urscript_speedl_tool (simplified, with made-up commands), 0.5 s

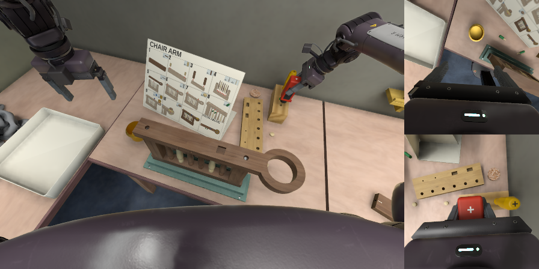R 364 506 529, -40 91 14, 32 0 95, 42. L -311 350 337, 0 100 0, 100 0 4, 110. Base. Camera 684, 0 86 51, 100 0 0

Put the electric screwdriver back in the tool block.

right: speedl(in_tool([0.000, 0.000, 0.002, 0.00, 0.00, 0.00]), a=5)
right: rq_move(116)
left: speedl(in_tool([0.000, 0.000, 0.000, 0.00, 0.00, 0.00]), a=5)
left: rq_move(0)
set_base([0.000, 0.000, 0.000])
